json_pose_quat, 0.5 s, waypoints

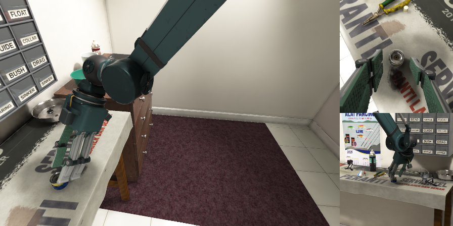R 990 134 57, 14 55 -82, 97 -25 0, 64. Camera 608 302 495, 28 -76 -59, -92 -38 6
{"arm": {"position": [0.990, 0.134, 0.057], "rotation": [0.184, -0.755, -0.583, -0.238], "gripper": 0.064}}

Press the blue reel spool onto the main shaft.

{"arm": {"position": [0.991, 0.144, 0.045], "rotation": [0.184, -0.755, -0.583, -0.237], "gripper": 0.032}}
